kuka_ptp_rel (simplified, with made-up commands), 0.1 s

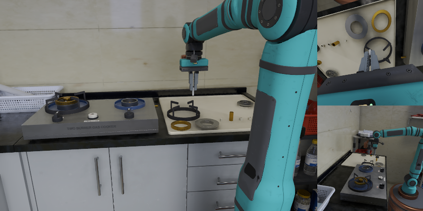R joints -7 -10 110 0 79 7, 551 55 154, 0 -1 -100, 0 100 -1, 6. Camera -461 302 402, 95 -9 -30, -10 -99 -2

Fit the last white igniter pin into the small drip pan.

PTP_REL {A1 -2.97, A2 0.98, A3 -1.00, A4 -0.01, A5 0.01, A6 2.98}
GRIP(0.3)
